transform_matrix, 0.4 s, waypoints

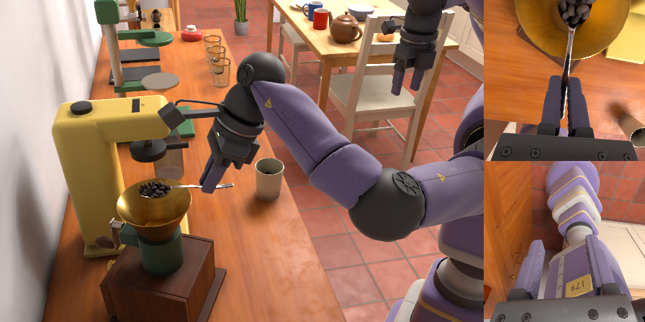R 242 -100 259, 0 0 -100, -50 -87 0, 41. L 382 389 261, 29 31 -90, 75 -66 1, 7. Camera 55 779 665, 46 -67 -59, -82 -57 0
right matrix: 0.867 -0.498 -0.002 0.242 -0.498 -0.867 0.000 -0.100 -0.002 0.001 -1.000 0.259; gripper: 0.041
left matrix: 0.596 0.749 0.288 0.382 0.681 -0.662 0.314 0.389 0.426 0.009 -0.905 0.261; gripper: 0.007

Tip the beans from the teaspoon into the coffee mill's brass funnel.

right matrix: 0.867 -0.498 -0.001 0.242 -0.498 -0.867 0.000 -0.100 -0.001 0.000 -1.000 0.259
left matrix: 0.577 0.744 0.338 0.381 0.767 -0.635 0.088 0.397 0.280 0.208 -0.937 0.271; gripper: 0.000
